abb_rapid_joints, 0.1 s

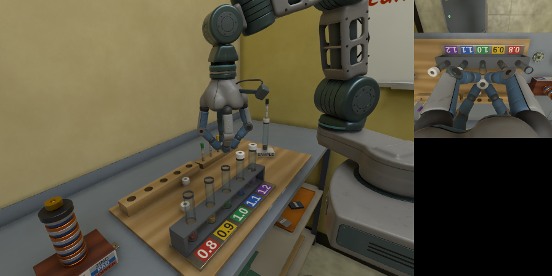R joints 36 -88 6 107 0 67 10, 404 176 218, 0 0 -100, 73 68 0, 18, tips 0 -19 154, 18 0 154, 0 18 154, -19 0 155. Torso joints 591. Base. Camera 131 575 424, 59 -72 -36, -78 -62 -6
MoveAbsJ [35.5,-88.1,6.5,106.6,0.0,66.9,9.7], vmax, fine, tool0;
g_MoveTo 17.6;
Set_thumb [0.0,-18.9,153.9];
Set_index [17.8,0.0,154.5];
Set_middle [0.0,17.7,154.1];
Set_ring [-18.7,0.0,154.6];
Set_torso [590.7];
Set_base [0.0,0.0,0.0];

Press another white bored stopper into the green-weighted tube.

MoveAbsJ [35.8,-88.4,7.7,108.2,0.0,64.0,9.7], vmax, fine, tool0;
g_MoveTo 2.8;
Set_thumb [0.0,1.2,141.8];
Set_index [-15.2,0.0,130.1];
Set_middle [0.0,-13.8,131.6];
Set_ring [14.8,0.0,131.0];
Set_base [-0.1,0.0,0.0];
